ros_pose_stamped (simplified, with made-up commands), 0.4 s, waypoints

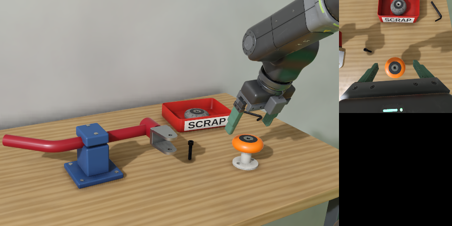R 492 -84 99, 43 2 -90, 5 -100 0, 98. Base. Camera -215 488 476, 82 -43 -37, -45 -89 4
pose: {position: {x: 0.4918, y: -0.0841, z: 0.0988}, orientation: {x: -0.975, y: -0.026, z: -0.219, w: 0.006}}
gripper: {position: 0.0983}
base: {forward: 0.0000, left: 0.0000, turn_left: 0.000}

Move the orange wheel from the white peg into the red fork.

pose: {position: {x: 0.4659, y: -0.0820, z: 0.0921}, orientation: {x: -0.976, y: -0.034, z: -0.216, w: 0.005}}
base: {forward: 0.0000, left: 0.0001, turn_left: 0.000}
